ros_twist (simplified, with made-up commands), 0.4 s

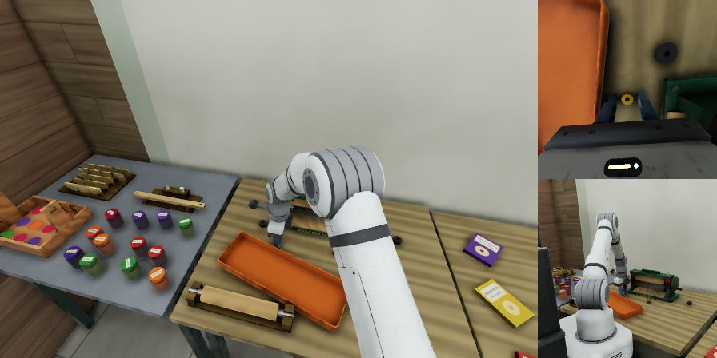R 497 398 16, -1 0 -100, 98 22 -1, 37. Camera 0 188 728, 69 34 -63, 44 -90 0

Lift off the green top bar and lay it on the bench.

twist: {linear: {x: 0.004, y: -0.004, z: 0.088}, angular: {x: 0.00, y: 0.00, z: 0.00}}
gripper: {position: 0.037}
